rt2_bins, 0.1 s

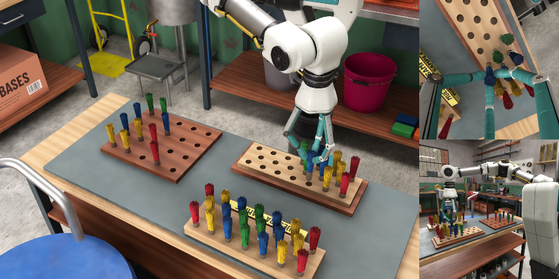R 543 147 977, -2 2 -100, -43 90 2, 14, tips 0 -12 198, 14 7 199, -10 7 198. Base. Camera 1303 336 1659, -66 -40 -63, -47 88 -6

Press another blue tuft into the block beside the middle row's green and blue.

0 128 127 128 129 127 128 255 128 128 128 127 128 128 128 128 128 128 128 128
